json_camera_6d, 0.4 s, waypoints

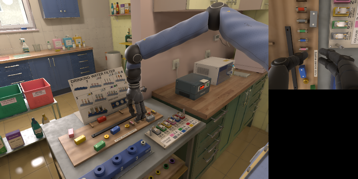R 8 150 917, 5 91 40, 58 30 -76, 31, tips 0 -27 176, 15 27 178, -15 27 178. Base. Camera 596, -4 -91 -41
{"arm": {"position": [0.008, 0.150, 0.917], "rotation": [0.815, -0.270, 0.513, 0.578, 0.304, -0.758], "gripper": 0.031, "thumb": [0.000, -0.027, 0.176], "index": [0.015, 0.027, 0.178], "middle": [-0.015, 0.027, 0.178]}, "base": [0.000, 0.000, 0.000]}

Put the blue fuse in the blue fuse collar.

{"arm": {"position": [-0.045, 0.166, 0.933], "rotation": [0.825, -0.262, 0.501, 0.564, 0.316, -0.763], "gripper": 0.030, "thumb": [0.000, -0.027, 0.177], "index": [0.015, 0.026, 0.179], "middle": [-0.015, 0.026, 0.178]}, "base": [0.000, 0.000, 0.000]}
